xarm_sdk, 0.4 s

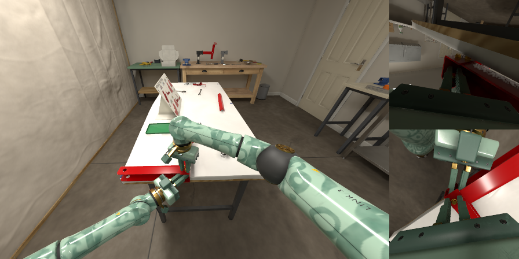R 535 41 78, -2 -3 -100, 37 93 -4, 17. L 532 44 42, 69 -72 2, 72 69 -4, 10. Base. Head 0 35. Camera 178 1 533, 82 0 -57, 0 -100 0
right.set_servo_cartesian([534.7, 40.7, 78.5, -177.9, -0.3, 158.0])
right.set_gripper_position(129)
left.set_servo_cartesian([531.5, 43.7, 42.3, -62.6, 87.6, -108.9])
left.set_gripper_position(77)
base.move(0.0, 0.0, 0.0)
head.move(0.1, 35.1)

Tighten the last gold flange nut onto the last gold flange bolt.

right.set_servo_cartesian([534.3, 35.8, 77.9, -178.9, -1.9, 207.0])
left.set_servo_cartesian([531.3, 42.8, 42.2, -64.0, 87.6, -110.4])
left.set_gripper_position(0)
base.move(0.1, 0.0, 0.0)
